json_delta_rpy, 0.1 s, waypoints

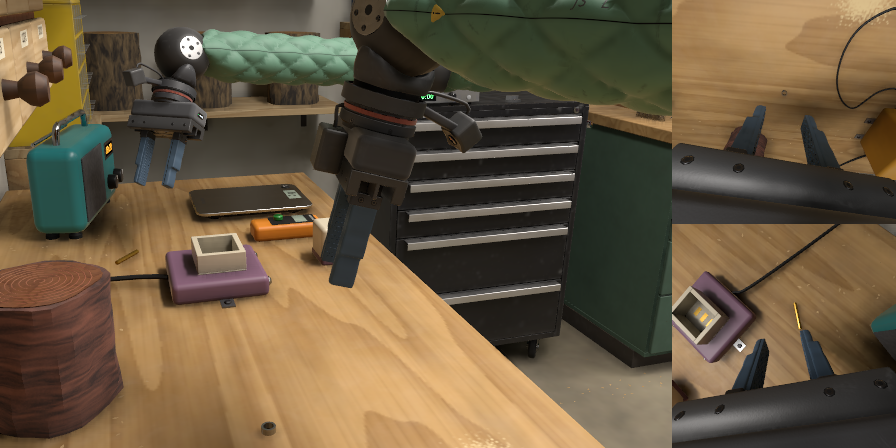R 963 -487 119, 29 41 -87, 81 -59 0, 39. L 831 43 168, 24 -5 -97, 16 99 -1, 44. Camera 1001 567 383, -29 -90 -31, -95 30 1

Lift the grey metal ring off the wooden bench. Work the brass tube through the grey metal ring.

{"right": {"position": {"x": 29.8, "y": 5.7, "z": -68.6}, "rotation": {"roll": -0.2, "pitch": -0.2, "yaw": 0.4}, "grip": 0.28}, "left": {"position": {"x": 53.5, "y": -4.9, "z": -111.5}, "rotation": {"roll": -0.9, "pitch": -7.1, "yaw": -4.1}, "grip": 0.32}}
